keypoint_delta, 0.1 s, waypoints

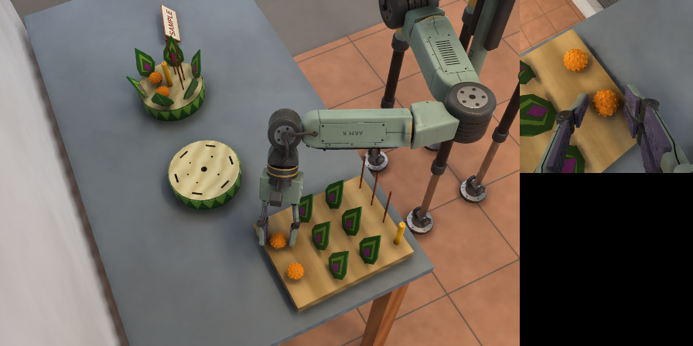R -36 1116 548, -10 84 -53, -98 0 18, 50. Base. Camera 1913, -6 84 54, 100 7 0

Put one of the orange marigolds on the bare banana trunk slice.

R501499500480501503515500498 B500499500
